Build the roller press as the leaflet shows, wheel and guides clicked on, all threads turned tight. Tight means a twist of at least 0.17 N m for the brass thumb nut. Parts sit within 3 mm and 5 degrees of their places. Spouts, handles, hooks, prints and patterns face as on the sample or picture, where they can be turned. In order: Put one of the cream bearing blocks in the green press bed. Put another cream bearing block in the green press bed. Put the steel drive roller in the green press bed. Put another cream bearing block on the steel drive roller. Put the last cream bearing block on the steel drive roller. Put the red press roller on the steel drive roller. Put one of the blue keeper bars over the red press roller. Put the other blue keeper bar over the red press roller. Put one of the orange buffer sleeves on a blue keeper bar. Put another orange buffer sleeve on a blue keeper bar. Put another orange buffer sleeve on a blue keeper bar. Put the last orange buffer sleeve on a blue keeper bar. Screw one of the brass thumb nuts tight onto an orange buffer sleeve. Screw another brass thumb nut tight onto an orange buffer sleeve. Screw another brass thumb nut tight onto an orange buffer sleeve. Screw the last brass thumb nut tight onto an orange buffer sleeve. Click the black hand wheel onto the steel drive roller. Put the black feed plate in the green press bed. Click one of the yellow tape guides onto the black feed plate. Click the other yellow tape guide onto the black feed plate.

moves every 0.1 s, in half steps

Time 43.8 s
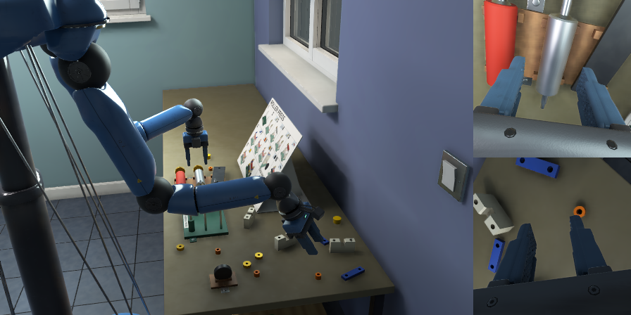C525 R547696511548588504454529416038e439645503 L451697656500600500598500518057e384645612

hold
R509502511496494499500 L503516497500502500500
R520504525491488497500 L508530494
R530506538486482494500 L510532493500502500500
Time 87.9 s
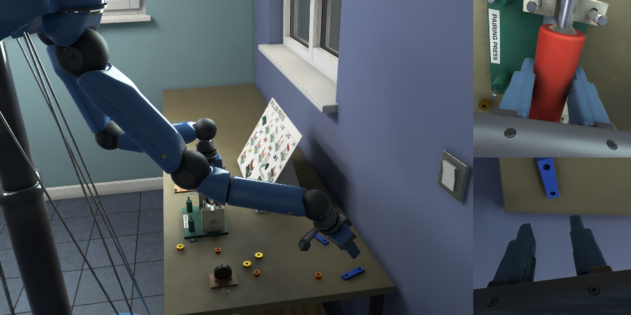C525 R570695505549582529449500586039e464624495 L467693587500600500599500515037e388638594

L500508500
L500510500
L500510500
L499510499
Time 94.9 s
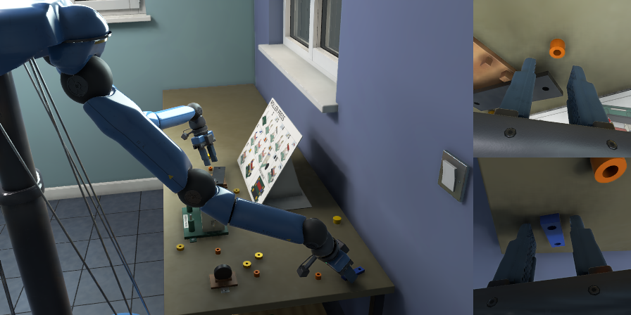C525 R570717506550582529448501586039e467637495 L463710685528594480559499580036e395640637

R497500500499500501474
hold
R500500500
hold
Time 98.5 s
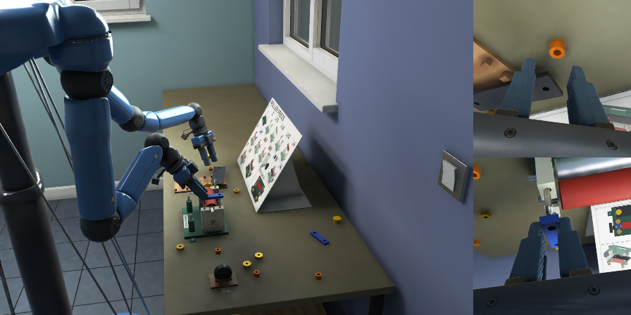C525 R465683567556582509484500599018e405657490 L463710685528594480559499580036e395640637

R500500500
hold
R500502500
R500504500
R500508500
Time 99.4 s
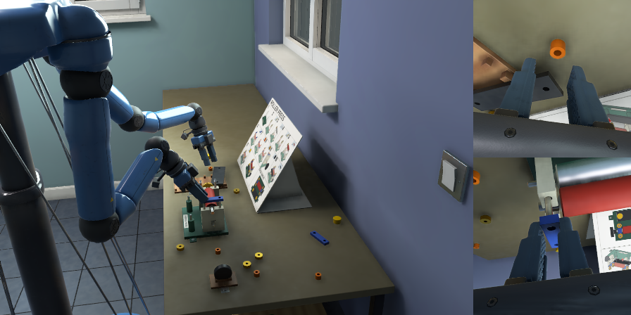C525 R465687567556582509484500599018e405657489 L463710685528594480559499580036e395640637

R501510499
R499506499
L500500500
R499504499500500500500
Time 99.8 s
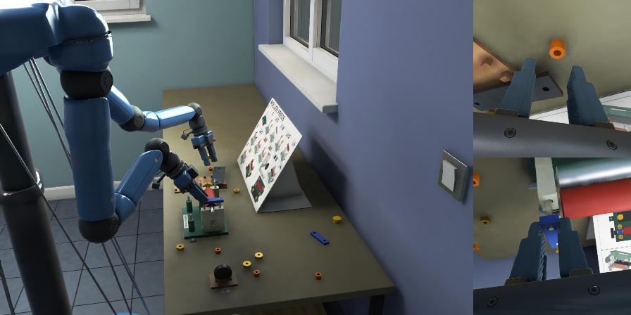C525 R465687567557582509484500599018e405657488 L463710685528594480559499580036e395640637

R501504499
R504504499
R504506501
R503506503
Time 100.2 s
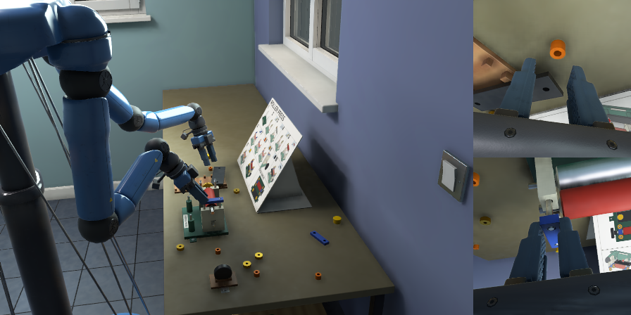C525 R465687567557582509484500599018e405657489 L462710685528594480559499580036e395640637

R501506504
R500510503
R500512500
R501500501
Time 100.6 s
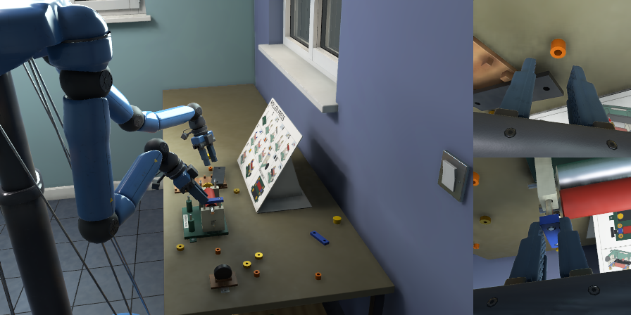C525 R465687567558581509484500599018e405657488 L463710685528594480559499580036e395640637

hold
hold
hold
hold
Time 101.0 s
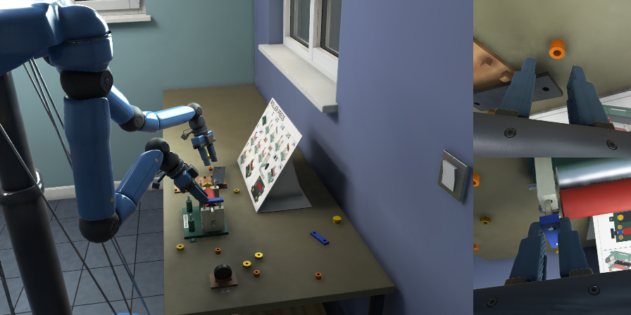C525 R465687567557582509484500599018e405657489 L463710685528594480559499580036e395640637

hold
R500500500
hold
R500500497
R501502499
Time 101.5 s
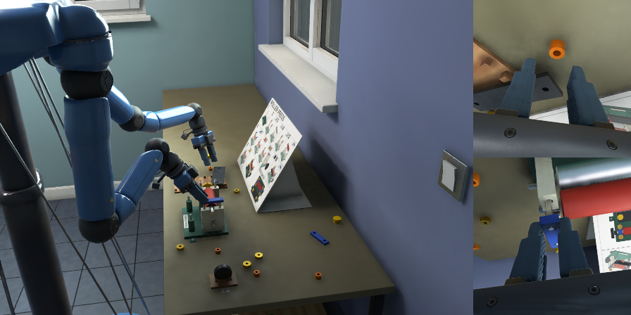C525 R465687567557582509484500599018e405657488 L463710685528594480559499580036e395640637

R503502500
R504502501
R503502503
R501502504
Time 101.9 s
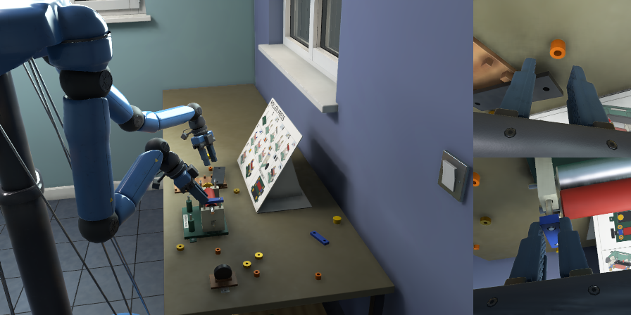C525 R465687567557582509484501599018e405657489 L463710685528594480559499580036e395640637

R499504504
R499504501
R500506500
R501510499
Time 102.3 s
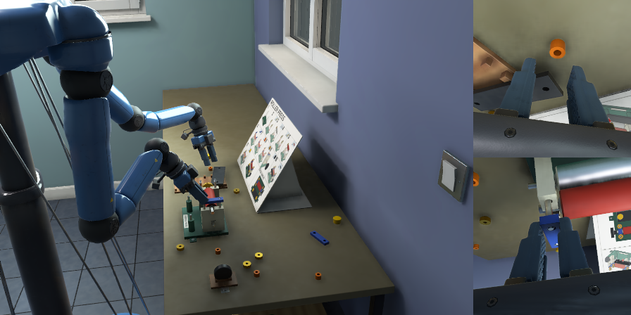C525 R465687567557582509484500599018e405657489 L463710685528594480559499580036e395640637

R501514499
R503518500
R501500499
hold
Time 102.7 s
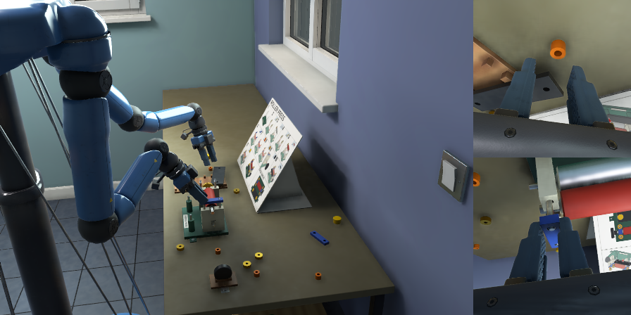C525 R465687567557582509484500599018e405657488 L463710685528594480559499580036e395640637

R503500503
hold
hold
hold
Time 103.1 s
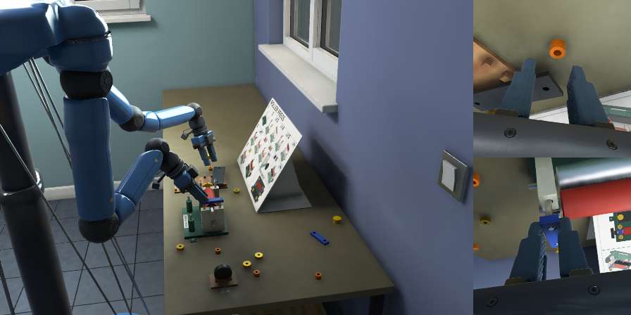C525 R465687567557582509484500599018e405657489 L463710685528594480559499580036e395640637

R501500499
hold
R501502499
R503502500
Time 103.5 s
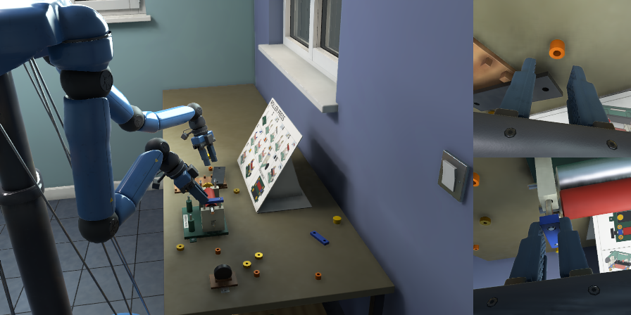C525 R465687567557582509484500599018e405657488 L463710685528594480559499580036e395640637

R503502503
R501502504
R499502504
R496504501
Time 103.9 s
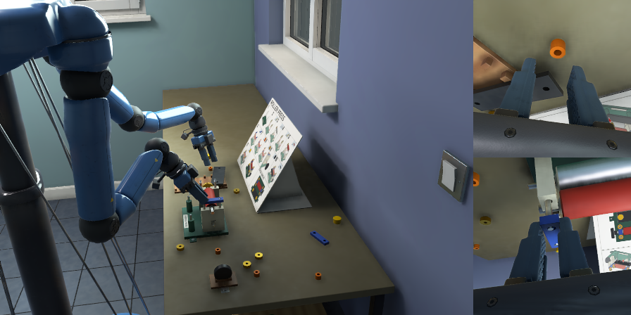C525 R465687567557582509484501599018e405657489 L463710685528594480559499580036e395640637

R497504500
R499504499
R500508500
R500512500
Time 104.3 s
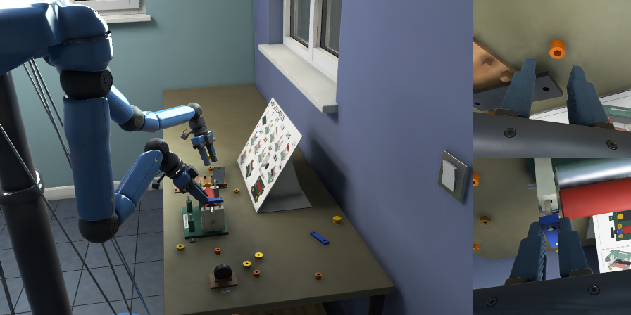C525 R465687567557581509484500599018e405657489 L462710685528594480559499580036e395640637

R500516500
R501500501500500500500
R500500500
R501500501500500503500
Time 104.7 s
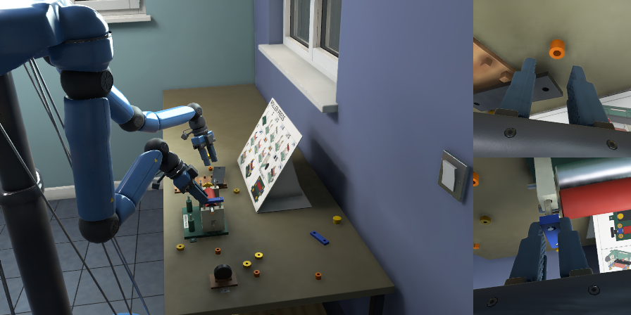C525 R465687567557582509484500599018e405657488 L463711685528594480559499580036e395640637

hold
hold
hold
hold
R501500499500498500500
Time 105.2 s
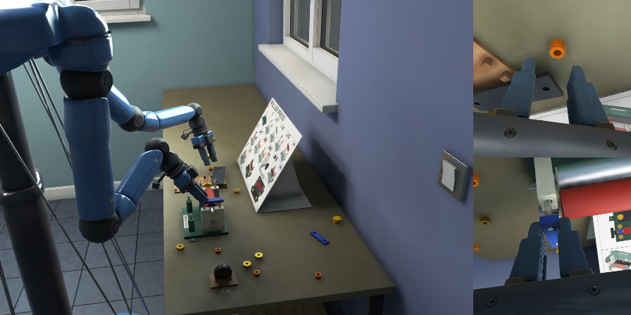C525 R465687567557582509484500599018e405657489 L463710685528594480559499580036e395640637

R503502497
R503502500
R503502503
R500502503
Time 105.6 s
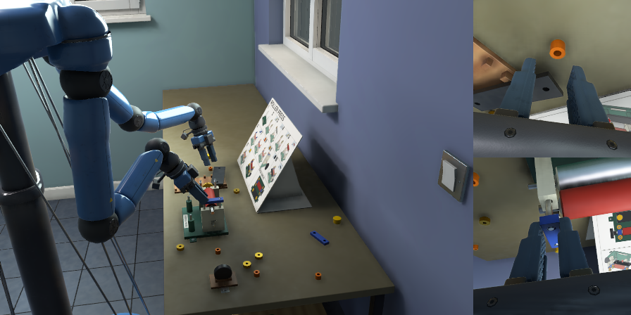C525 R465687567557582509484500599018e405657489 L462710685528594480559499580036e395640637

R497502503
R496502499
R497504497
R500504497
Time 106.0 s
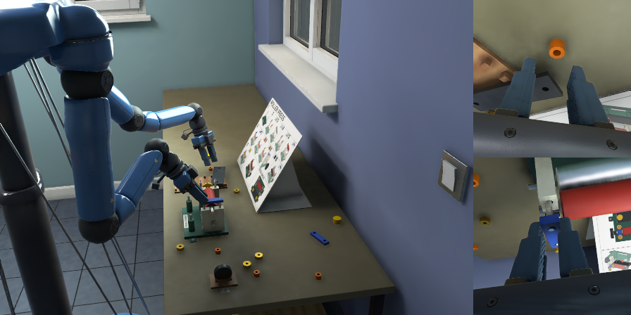C525 R465687567557582509484500599018e405657488 L463711685528594480559499580036e395640637

R501504499
R501508501
R501512501
R501514501
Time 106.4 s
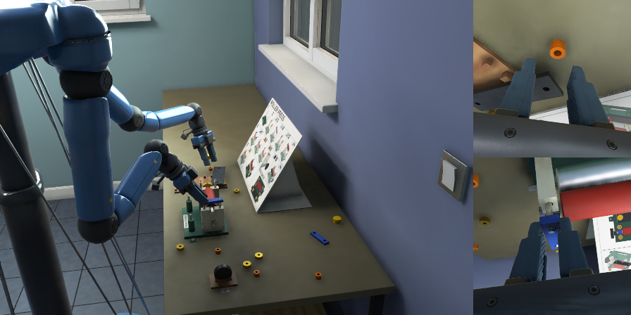C525 R465688567558581509484500599018e405657488 L462710685528594480559499580036e395640637

R503514500
R501514499
R500510500
R501510501
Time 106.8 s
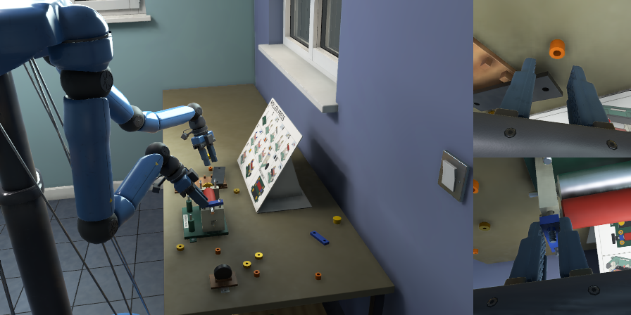C525 R465691567557582509484500599018e405657488 L463710685528594480559499580036e395640637

R500508500
R500508500
R503510500
hold
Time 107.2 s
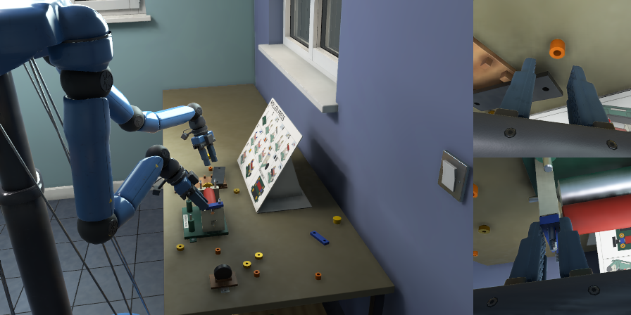C525 R465693567557582509484500599018e404657487 L463710685528594480559499580036e395640637

hold
R500500500
hold
hold
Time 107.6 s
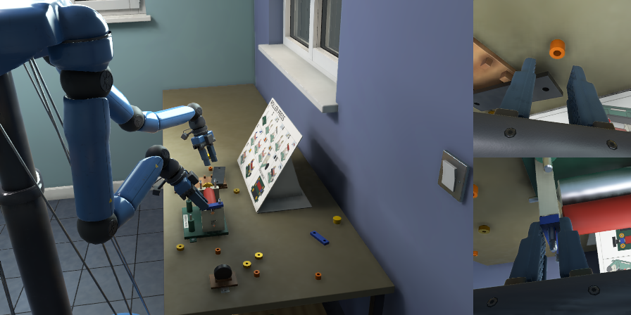C525 R465693567557582509484500599018e404657487 L463710685528594480559499580036e395640637

hold
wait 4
R500500500500500500510
hold
hold
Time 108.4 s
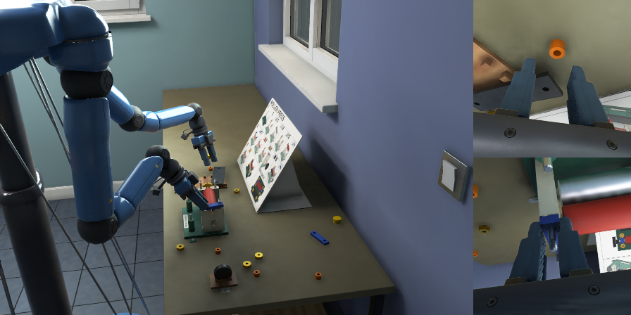C525 R465693567557582509484500599024e404657487 L463710685528594480559499580036e395640637

hold
hold
hold
R500494500
R500474500
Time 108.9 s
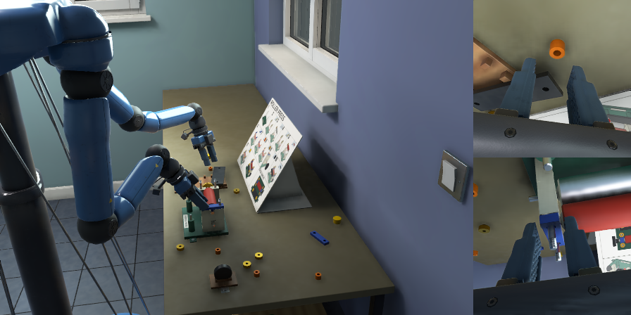C525 R465692567557582509484500599028e404657487 L463710685528594480559499580036e395640637

R501452499
R503434500
R511430500499500501540
R538450495497496503540
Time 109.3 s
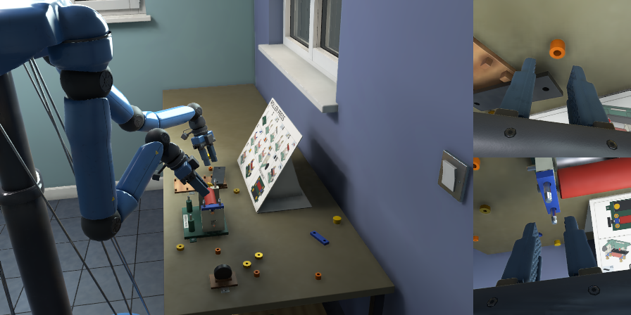C525 R467678567556582509483500599028e406658491 L463710685528594480559499580036e395640637

R565480491497494506540
R583508490497492506540
R592528489497490506540
R593536488496490507540
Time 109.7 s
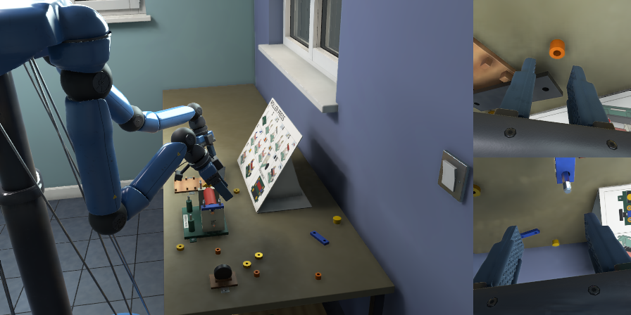C525 R486681564551585511476502597074e408658498 L463710685528594480559499580036e395640637

R593534488496490507527
R595534489497490506500
R595534489497490506500
R593534488497490506500
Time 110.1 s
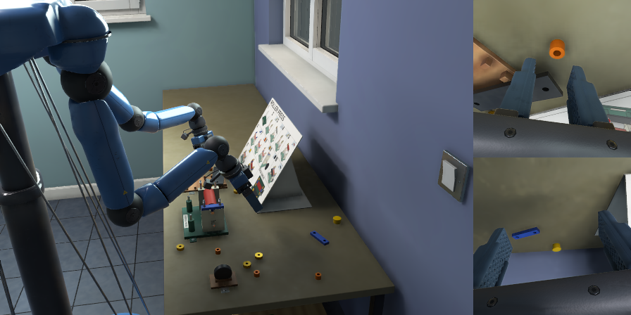C525 R507689561545588513468502595094e417657507 L463710685528594480559499580036e395640637

R593536488499490507500
R593536488499490507500
R593534488497490506500
R593534491496490507500
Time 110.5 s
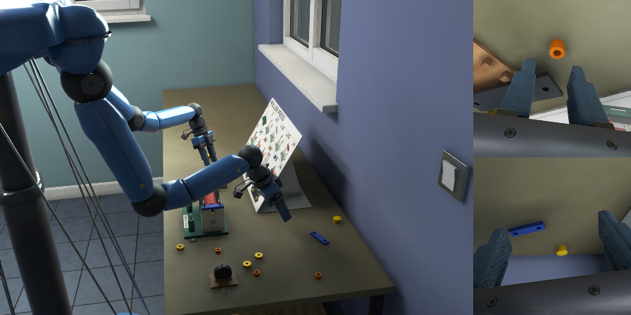C525 R528697558539591514461502592094e433654513 L463710685528594480559499580036e395640637

R593534491499490507500
R593534491499490507500
R592534489497488506500
R585532491499490504500
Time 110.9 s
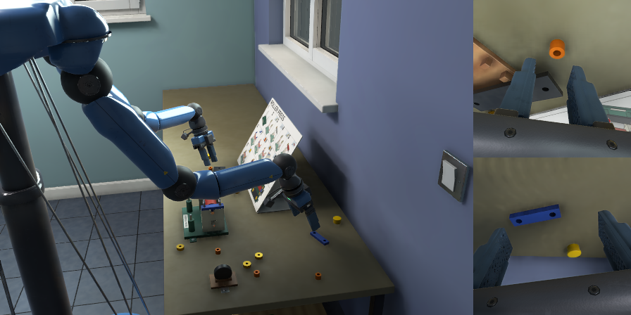C525 R547703556533593516454501589094e453645518 L463710685528594480559499580036e395640637

R575532492499492504500
R549532495499494504500
R523532497
R506522500
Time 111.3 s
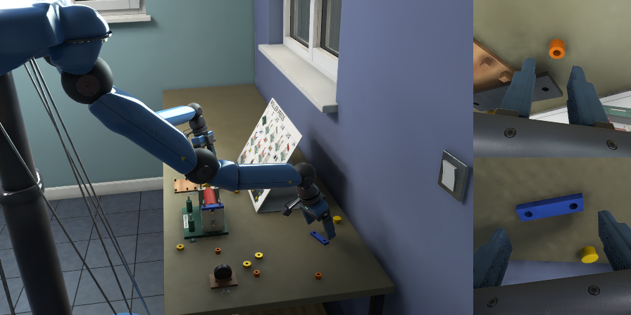C525 R559711554530594517450500587094e468634520 L463711685528594480559499580036e395640637

hold
hold
hold
R499514501
